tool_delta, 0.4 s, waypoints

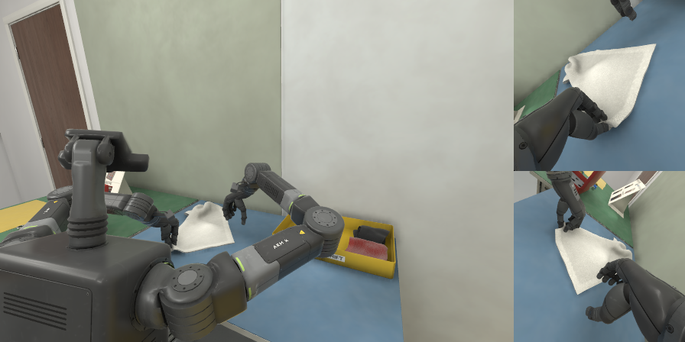R -95 419 820, 1 100 0, -81 1 59, 60, tips 15 9 124, 21 84 126, 4 84 125, -13 85 122, -28 87 109. L -336 495 786, 0 100 0, -33 0 -94, 3, tips 16 -33 126, 22 -51 126, 3 -53 126, -12 -48 122, -27 -49 109. Base. Camera 523, -1 27 96, 100 3 0

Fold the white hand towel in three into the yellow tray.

R502504501499501498501t500500500i500500500m500500500r500500500l500500500 L498506501499500501497t500484495i498508497m500504498r500500500l500500500 B500500500
